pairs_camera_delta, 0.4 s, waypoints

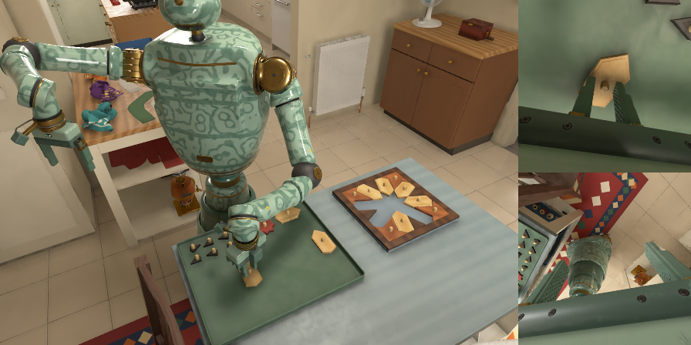R -511 -24 936, 4 78 63, -96 -13 23, 110. L -30 277 989, 4 77 63, 69 -48 54, 27. Base. Camera 1670, -5 -77 -63

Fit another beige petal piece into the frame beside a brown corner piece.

R: position x=+0 y=+0 z=+0 rotation rx=+0.1 ry=+0.0 rz=+0.0 | L: position x=+0 y=+1 z=+1 rotation rx=-0.1 ry=+0.4 rz=+0.4 grip=-27 | base forward=+0 left=+0 turn_left=+0.0
